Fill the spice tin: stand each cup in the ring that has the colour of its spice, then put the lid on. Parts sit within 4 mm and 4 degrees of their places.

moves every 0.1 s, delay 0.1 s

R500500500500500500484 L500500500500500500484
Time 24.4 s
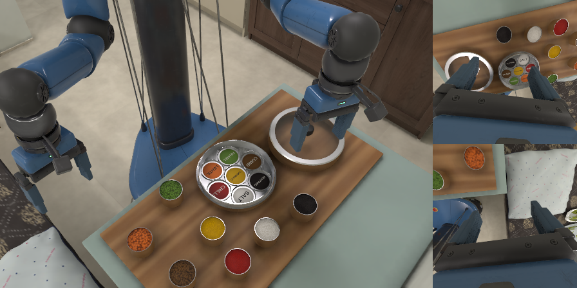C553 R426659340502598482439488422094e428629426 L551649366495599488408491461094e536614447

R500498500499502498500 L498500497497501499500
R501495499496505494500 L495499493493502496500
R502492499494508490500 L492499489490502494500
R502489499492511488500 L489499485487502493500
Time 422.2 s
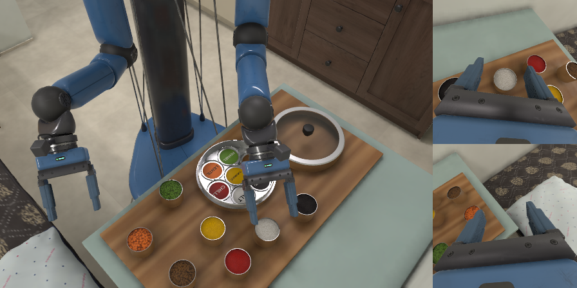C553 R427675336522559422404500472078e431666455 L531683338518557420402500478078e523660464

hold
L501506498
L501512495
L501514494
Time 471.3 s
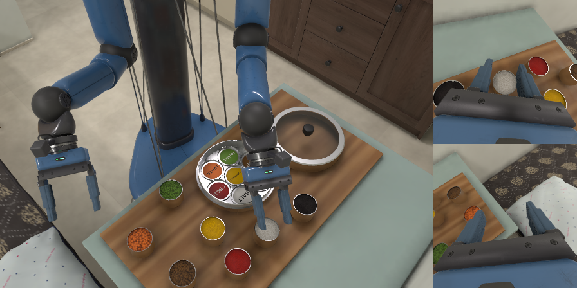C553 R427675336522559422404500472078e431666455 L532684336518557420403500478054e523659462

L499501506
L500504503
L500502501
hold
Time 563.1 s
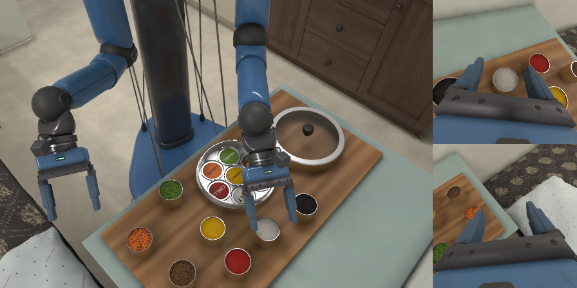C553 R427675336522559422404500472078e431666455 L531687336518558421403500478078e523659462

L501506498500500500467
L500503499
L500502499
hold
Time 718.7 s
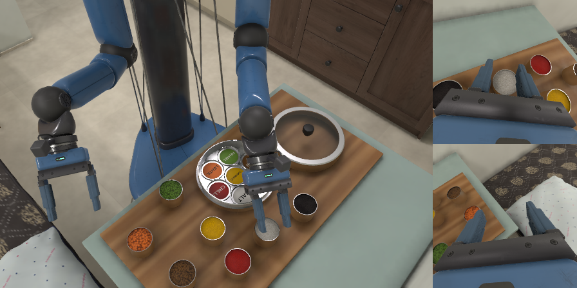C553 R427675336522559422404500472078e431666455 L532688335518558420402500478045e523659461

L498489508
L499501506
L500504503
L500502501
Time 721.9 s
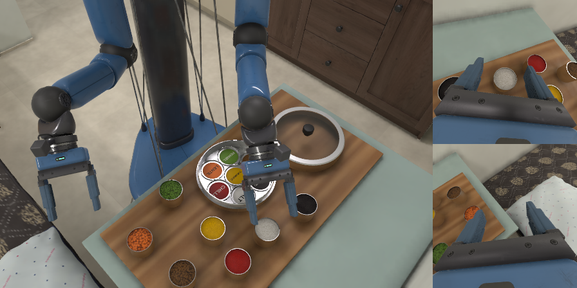C553 R427675336522559422404500472078e431666455 L531683338518558420402500478078e523660464

hold
hold
L500506497
L501513494
L502514494
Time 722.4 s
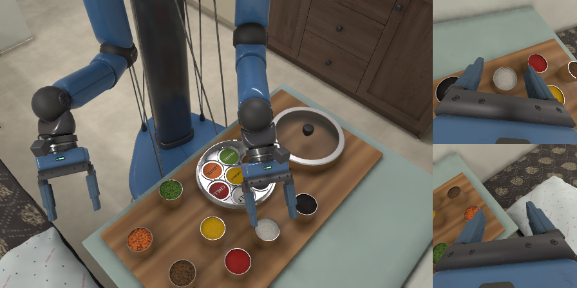C553 R427675336522559422404500472078e431666455 L531684337518558421402500478078e523660463

L501512495
L500509496
L500506497500500500467
L501503498
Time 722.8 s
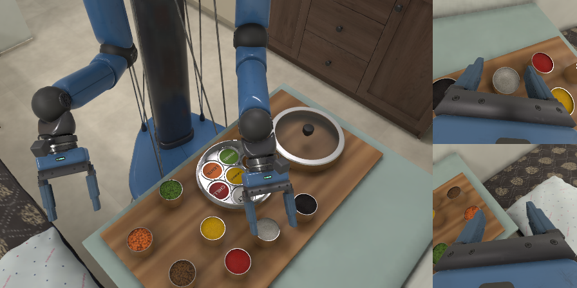C553 R427675336522559422404500472078e431666455 L532690335518558420402500478078e523659462

hold
L500500500
hold
hold
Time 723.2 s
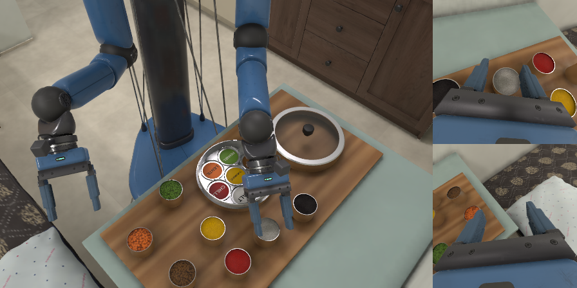C553 R427675336522559422404500472078e431666455 L532691334518558421402500478053e523659461

hold
hold
L500500500
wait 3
L500492500
L500484501500500500533
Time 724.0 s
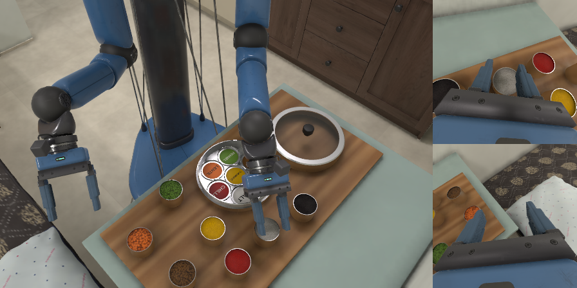C553 R427675336522559422404500472078e431666455 L532691334518558421402500478045e523659461

L499478505
L498478508
L498489508
L499502506
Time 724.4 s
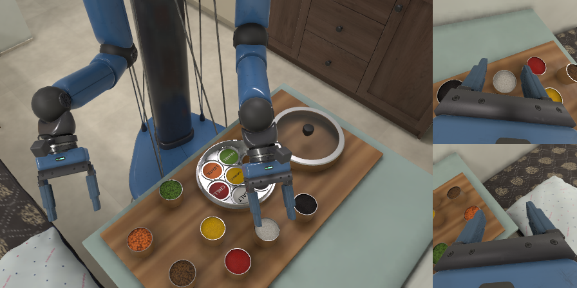C553 R427675336522559422404500472078e431666455 L531682337518558420402500478072e523659462

hold
L500502501
hold
hold
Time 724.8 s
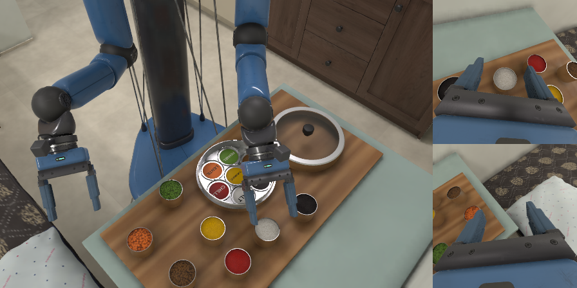C553 R427675336522559422404500472078e431666455 L531683338518558421402500478078e523660464

L501506497
L501512495
L501514494
L501512494
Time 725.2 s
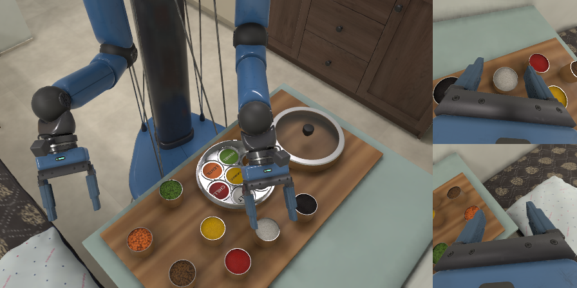C553 R427675336522559422404500472078e431666455 L531686337518558421403500478078e523659463

L501509495
L501506497500500500467
L500503499
L500502500
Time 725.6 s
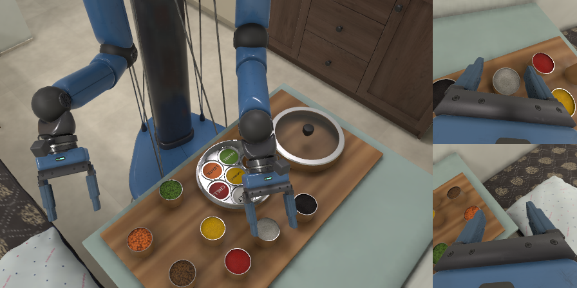C553 R427675336522559422404500472078e431666455 L532691334518558421403500478078e523659461

hold
hold
hold
hold
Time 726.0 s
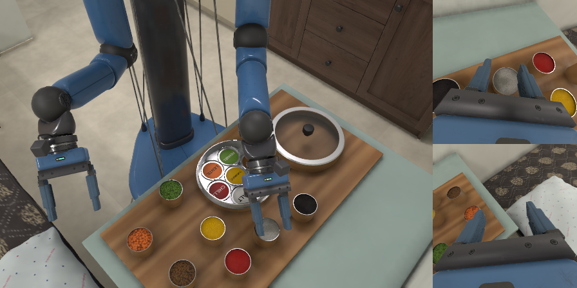C553 R427675336522559422404500472078e431666455 L532691334518558421403500478045e523659461

hold
hold
L500492500
L500484501500500500533
L499478504
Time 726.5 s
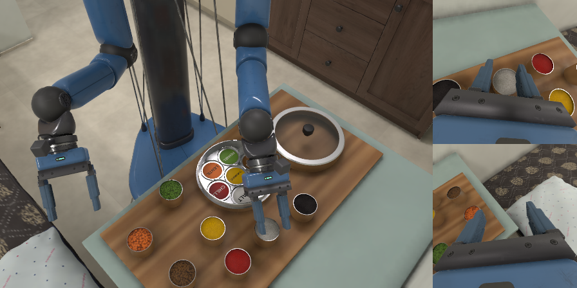C553 R427675336522559422404500472078e431666455 L532689334518558421402500478045e523659461

L498478507
L498489508
L499502507
hold
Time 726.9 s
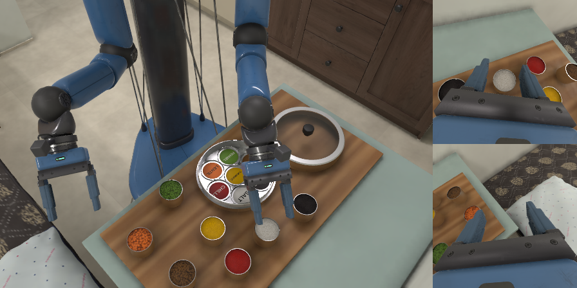C553 R427675336522559422404500472078e431666455 L531682337518558421402500478066e523659463

hold
hold
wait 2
L501506498
L501513495
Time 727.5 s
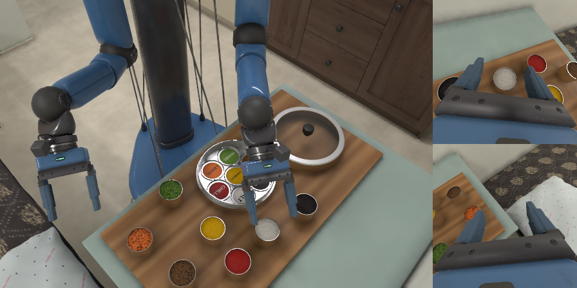C553 R427675336522559422404500472078e431666455 L531683338518558421402500478078e523660464

L501514494
L501512494
L501509496
L501506498499500500467
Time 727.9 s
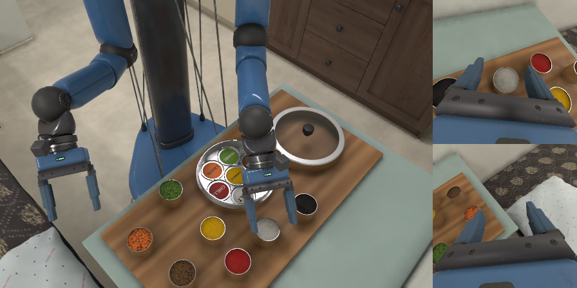C553 R427675336522559422404500472078e431666455 L532688336518558421403500478078e523659462

L500503499
L500503500
hold
hold
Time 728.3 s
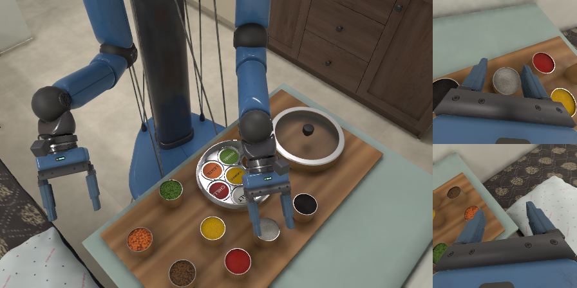C553 R427675336522559422404500472078e431666455 L532691335518557420403500478057e523659461

hold
hold
hold
L500492500
L500484501500500500533
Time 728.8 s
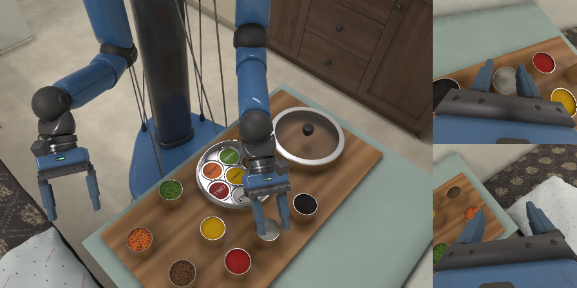C553 R427675336522559422404500472078e431666455 L532691335518557420403500478045e523659461

L499478504
L498478507
L498489507
L499501506
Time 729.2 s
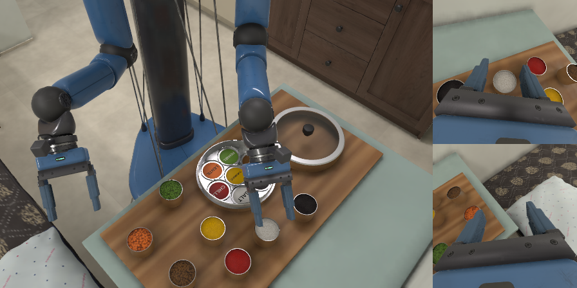C553 R427675336522559422404500472078e431666455 L531682337518557420402500478067e523659462

L500504504
hold
hold
hold
L500506497
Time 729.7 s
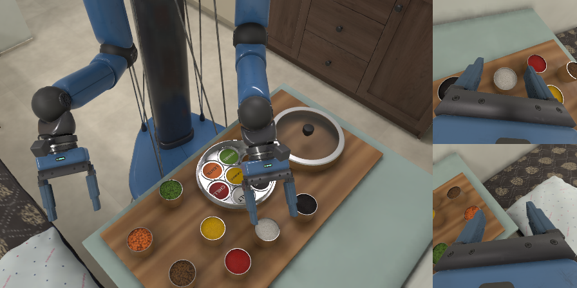C553 R427675336522559422404500472078e431666455 L531683338518557420403500478078e523660464

L501513494
L501514493
L501512494
L501509496
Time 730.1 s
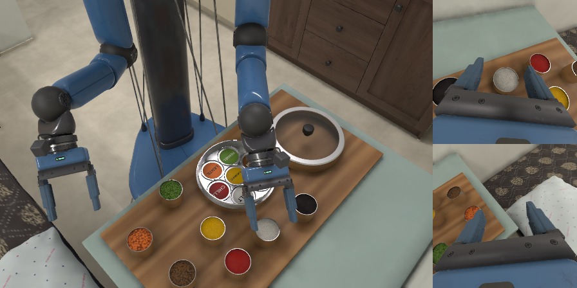C553 R427675336522559422404500472078e431666455 L532688336518557420403500478078e523659463

L500506498500500500467
L500503499
L500502499
hold
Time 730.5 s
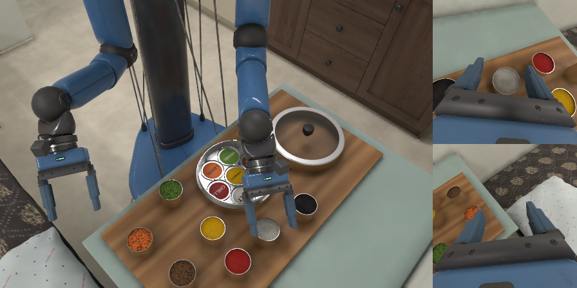C553 R427675336522559422404500472078e431666455 L532691335518557420403500478078e523659461

hold
hold
hold
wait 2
L500492500
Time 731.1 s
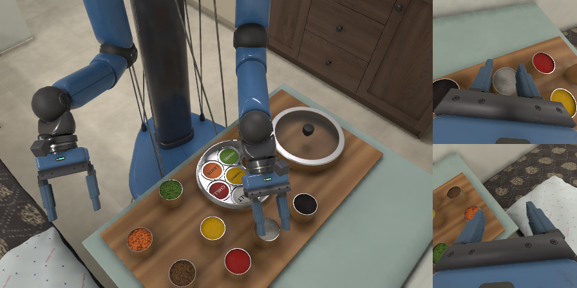C553 R427675336522559422404500472078e431666455 L532691334518557420403500478045e523659461

L500484501500500500533
L499478504
L498478508
L498489508
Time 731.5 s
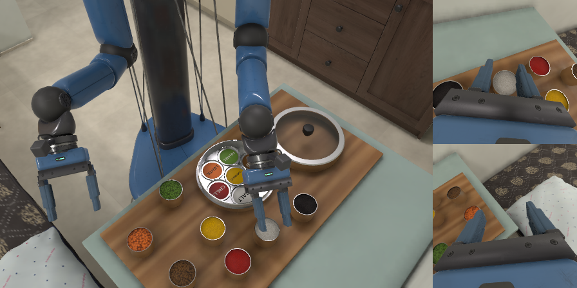C553 R427675336522559422404500472078e431666455 L532685335518557420403500478045e523659462

L499501507
L500504504
hold
hold
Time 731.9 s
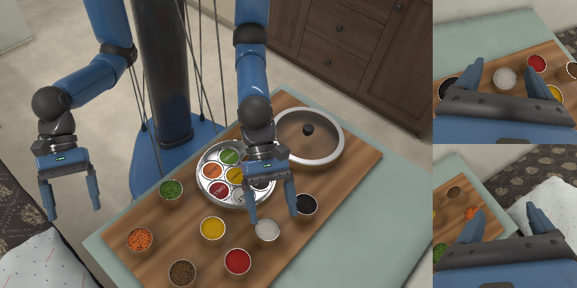C553 R427675336522559422404500472078e431666455 L531683338518557420403500478078e523660464

L501507497
L501513494
L501514493
L501512494
